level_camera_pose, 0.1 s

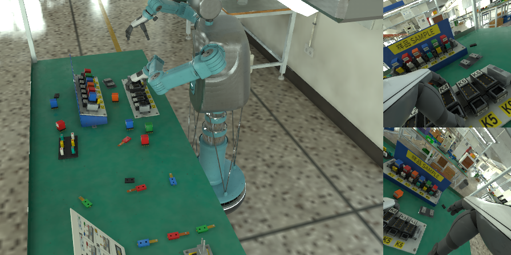R -284 917 2123, 0 100 0, -100 0 -5, 96, tips 15 -11 123, 21 104 124, 4 105 125. L -287 1155 1969, -9 95 29, 95 0 30, 81, tips 15 0 124, 21 -96 126, 4 -97 125. Base. Camera 1993, 2 59 81, 100 -3 0
R429729781500600500400500495096t500500500i500500500m500500500 L428789742491595529595500530081t500500500i500500500m500500500 B500500500

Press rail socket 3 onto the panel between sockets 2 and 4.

Rt499499500m500501500 L428791743490595530595500530066t500475499i500514502m501510500
